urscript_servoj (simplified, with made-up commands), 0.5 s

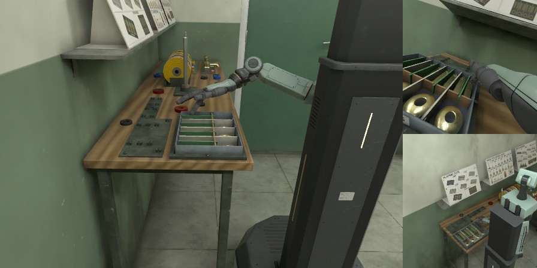R joints -65 -12 119 38 -67 -23, 107 439 22, -34 24 -91, 0 97 26, 10, tips 69 124 89, 27 124 149, 6 183 122, -23 173 117. Torso joints 672. Base. Camera -880 478 407, 90 -1 -43, 0 -100 2
servoj([-1.1390, -0.2012, 2.0774, 0.6679, -1.1668, -0.3936])
rq_move(232)
set_thumb([0.069, 0.124, 0.089])
set_index([0.027, 0.124, 0.149])
set_middle([0.006, 0.183, 0.122])
set_ring([-0.023, 0.173, 0.117])
set_torso([0.672])
set_base([0.000, 0.000, 0.0000])

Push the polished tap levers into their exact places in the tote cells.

servoj([-1.1611, -0.2236, 2.0344, 0.6725, -1.1014, -0.4208])
set_thumb([0.069, 0.125, 0.088])
set_index([0.027, 0.125, 0.149])
set_base([0.000, 0.000, 0.0005])
